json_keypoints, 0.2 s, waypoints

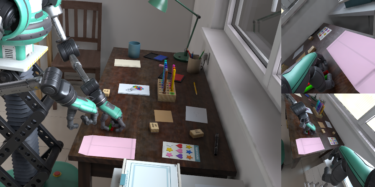R 348 -401 200, 0 0 -100, 76 65 0, 14, tips 18 26 107, 17 67 108, 7 44 74, -10 40 66, -21 39 60. L 412 -106 1, 2 0 -100, -99 13 -2, 14, tips 18 -26 106, 17 -68 108, 6 -43 74, -10 -41 66, -22 -39 59. Base. Camera 543 -1279 780, -2 90 -44, 100 6 8
{"right": {"points": [347.9, -400.6, 320.1, 334.4, -412.0, 200.2, 360.7, -389.8, 200.0], "thumb": [17.8, 26.2, 106.7], "index": [17.5, 67.5, 108.0], "middle": [6.7, 43.9, 74.4], "ring": [-9.7, 40.3, 65.8], "little": [-21.0, 39.1, 59.8]}, "left": {"points": [410.0, -106.3, 120.7, 395.5, -104.1, 0.4, 429.4, -108.6, 1.0], "thumb": [17.6, -26.4, 106.2], "index": [17.5, -67.7, 107.7], "middle": [6.4, -43.3, 74.4], "ring": [-9.7, -40.7, 66.0], "little": [-21.6, -39.0, 59.3]}, "base": [0.0, 0.0, 0.000]}

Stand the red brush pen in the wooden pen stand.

{"right": {"points": [348.0, -400.3, 320.1, 334.4, -411.7, 200.2, 360.7, -389.5, 200.0], "thumb": [17.7, 26.6, 106.7], "middle": [6.7, 43.9, 74.5], "little": [-20.8, 39.1, 60.0]}, "left": {"points": [410.7, -96.1, 119.7, 396.4, -94.1, -0.6, 429.9, -98.5, 0.1], "thumb": [17.5, -26.2, 106.2], "middle": [6.3, -43.4, 74.1], "ring": [-9.7, -40.7, 66.1], "little": [-21.4, -39.0, 59.3]}, "base": [0.0, 0.1, 0.000]}
